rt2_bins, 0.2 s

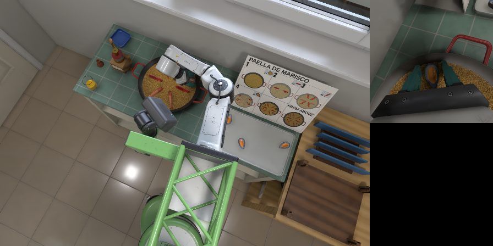R 860 167 824, 23 -54 -81, -92 -40 0, 52. Base. Camera 306 27 2004, 25 9 -96, 30 -95 0

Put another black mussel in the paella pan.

0 127 125 144 128 128 128 114 128 128 128
